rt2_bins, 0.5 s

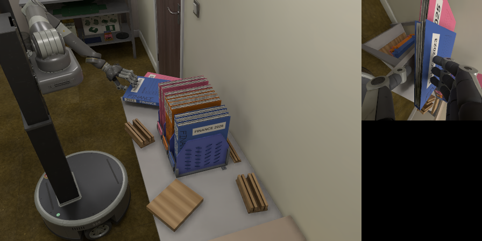R 467 162 62, 60 -53 -59, 45 -39 80, 50, tips 0 -38 175, 30 35 178, 0 35 178, -30 35 178. Base. Camera -17 -1356 1181, 36 65 -67, 88 -48 1

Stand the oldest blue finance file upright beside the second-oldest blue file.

0 135 121 128 128 128 128 175 128 129 128 128 126 128 128 126 128 128 126 128 128 128 128
